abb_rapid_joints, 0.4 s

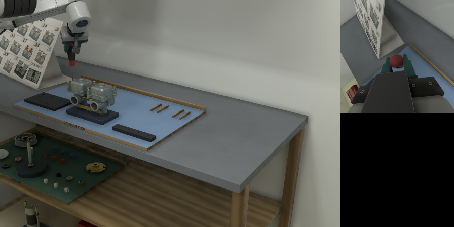R joints -75 66 87 121 -24 -106 -85, 782 221 189, 39 59 -71, 83 -56 -1, 32. Torso joints 532. Base. Camera -581 -1080 705, 78 48 -39, 53 -85 2
MoveAbsJ [-75.4,65.9,86.9,120.5,-23.6,-105.9,-84.9], vmax, fine, tool0;
g_MoveTo 31.9;
Set_torso [532.4];
Set_base [0.0,0.0,0.0];

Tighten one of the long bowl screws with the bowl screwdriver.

MoveAbsJ [-74.4,67.0,78.6,106.7,-48.6,-103.1,-76.9], vmax, fine, tool0;
g_MoveTo 27.9;
Set_base [0.0,-0.2,0.0];
